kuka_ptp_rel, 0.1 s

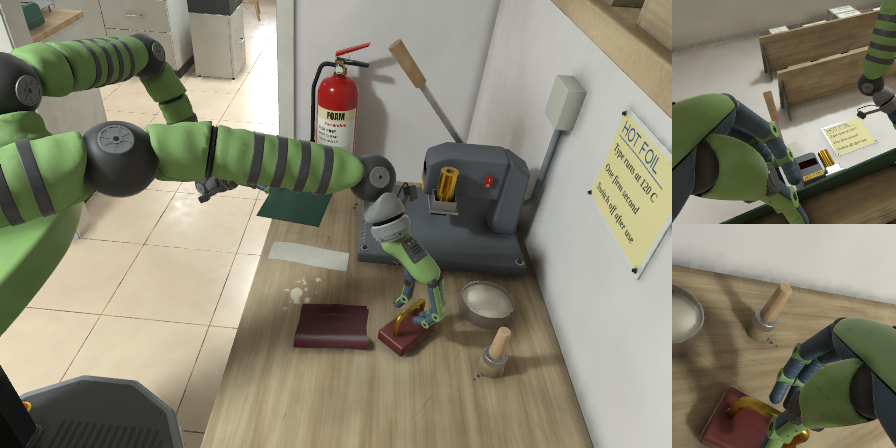R joints -44 99 -75 36 28 59 68, 809 76 71, 0 0 -100, 75 -66 0, 34, tips 15 17 147, 23 65 144, 6 66 143. L joints 79 75 16 89 -104 -98 2, 484 508 1, 90 -40 -15, -14 6 -99, 21, tips 15 -23 147, 23 -59 144, 6 -59 144. Torso joints 579. Camera 699 -540 722, -4 79 -61, 100 9 5

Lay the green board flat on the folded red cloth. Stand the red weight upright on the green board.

R: GRIP(33.9)
L: GRIP(21.6)
